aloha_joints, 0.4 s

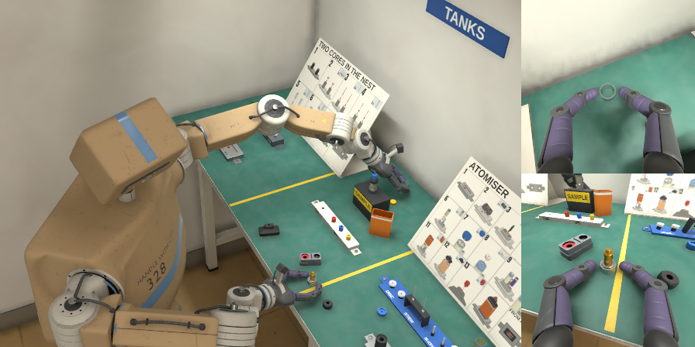R joints 93 -7 -136 98 25 -52 -168, 432 150 10, 61 73 -31, 76 -64 0, 34, tips 0 -26 146, 0 25 147. L joints 102 46 -128 46 -28 6 -148, 652 586 20, 67 19 -72, 28 -96 0, 29, tips 0 24 146, 0 -22 146. Torso joints 365. Base. Camera 540 -931 1227, -17 76 -62, 98 21 -1
[1.785, 0.796, -2.240, 0.806, -0.489, 0.104, -2.587, 0.23, 0.000, 0.024, 0.146, 0.000, -0.022, 0.146, 1.623, -0.119, -2.366, 1.715, 0.432, -0.910, -2.934, 0.27, 0.000, -0.026, 0.146, 0.000, 0.025, 0.147, 0.365, 0.000, 0.000, 0.000]

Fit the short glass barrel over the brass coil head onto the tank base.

[1.784, 0.795, -2.240, 0.805, -0.488, 0.104, -2.587, 0.16, 0.000, 0.020, 0.146, 0.000, -0.018, 0.146, 1.622, -0.119, -2.366, 1.715, 0.433, -0.910, -2.934, 0.27, 0.000, -0.026, 0.146, 0.000, 0.025, 0.147, 0.365, 0.000, 0.000, 0.000]
